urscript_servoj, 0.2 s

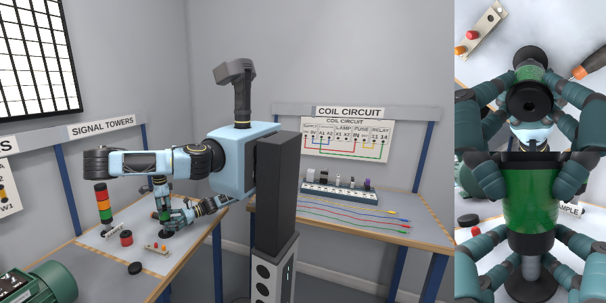R joints 7 15 -64 90 -25 4 127, 356 172 52, 43 90 -13, 90 -43 0, 42, tips 19 -28 130, 19 30 130, -19 18 131, -19 -16 131. L joints 99 54 -117 127 -97 71 44, 359 174 124, -1 -1 -100, 88 -48 -1, 28, tips 19 21 129, 19 -23 130, -19 -23 130, -19 22 130. Torso joints 782. Base. Camera -428 721 674, 58 -76 -29, -80 -61 -2
servoj([0.1295, 0.2618, -1.1208, 1.5633, -0.4282, 0.0728, 2.2241]) # right
rq_move(159) # right
set_thumb([0.019, -0.028, 0.130]) # right
set_index([0.019, 0.030, 0.130]) # right
set_middle([-0.019, 0.018, 0.131]) # right
set_ring([-0.019, -0.016, 0.131]) # right
servoj([1.7302, 0.9368, -2.0421, 2.2181, -1.6897, 1.2391, 0.7728]) # left
rq_move(192) # left
set_thumb([0.019, 0.021, 0.129]) # left
set_index([0.019, -0.023, 0.130]) # left
set_middle([-0.019, -0.023, 0.130]) # left
set_ring([-0.019, 0.022, 0.130]) # left
set_torso([0.782])
set_base([0.000, 0.000, 0.0000])

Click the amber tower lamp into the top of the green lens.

servoj([0.1356, 0.2651, -1.1244, 1.5605, -0.4251, 0.0822, 2.2280]) # right
rq_move(193) # right
set_thumb([0.019, 0.003, 0.118]) # right
set_index([0.019, -0.017, 0.103]) # right
set_middle([-0.019, -0.026, 0.099]) # right
set_ring([-0.019, 0.026, 0.101]) # right
servoj([1.7280, 0.9397, -2.0452, 2.2191, -1.7012, 1.2333, 0.7017]) # left
rq_move(225) # left
set_thumb([0.018, -0.008, 0.116]) # left
set_index([0.020, 0.021, 0.102]) # left
set_middle([-0.018, 0.022, 0.102]) # left
set_ring([-0.018, -0.022, 0.102]) # left
